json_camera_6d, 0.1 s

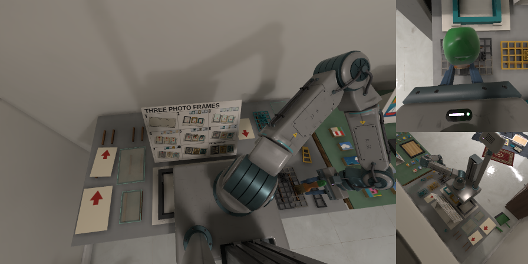R 458 233 685, -48 43 76, -16 -90 41, 35. Base. Head -6 62. Camera 796, 0 -47 -88
{"arm": {"position": [0.458, 0.233, 0.685], "rotation": [-0.862, -0.075, -0.502, -0.160, -0.898, 0.409], "gripper": 0.035}, "base": [0.000, 0.000, 0.000], "head": [-0.103, 1.083]}

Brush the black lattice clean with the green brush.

{"arm": {"position": [0.454, 0.196, 0.706], "rotation": [-0.863, -0.072, -0.500, -0.158, -0.902, 0.403], "gripper": 0.025}, "base": [0.000, 0.000, 0.000], "head": [-0.104, 1.083]}
